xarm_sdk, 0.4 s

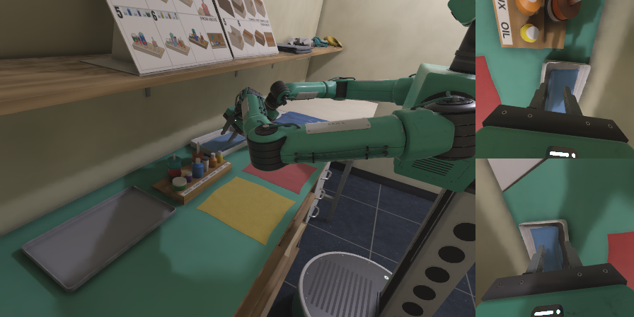R 710 -136 106, 46 -5 -89, -88 11 -46, 40. L 739 83 106, 46 -6 -89, 88 -11 46, 36. Base. Camera 231 948 546, 40 -78 -48, -86 -50 10
right.set_servo_cartesian([709.8, -135.9, 105.9, -152.4, 0.3, -97.0])
right.set_gripper_position(312)
left.set_servo_cartesian([739.2, 83.4, 106.2, 152.5, -0.1, 82.9])
left.set_gripper_position(278)
base.move(0.0, 0.0, 0.0)

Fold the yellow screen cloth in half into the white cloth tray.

right.set_servo_cartesian([688.5, -114.5, 109.5, -155.6, 0.2, -96.1])
right.set_gripper_position(390)
left.set_servo_cartesian([715.1, 104.2, 109.4, 155.7, 0.1, 83.4])
left.set_gripper_position(390)
base.move(0.0, -0.1, 0.0)
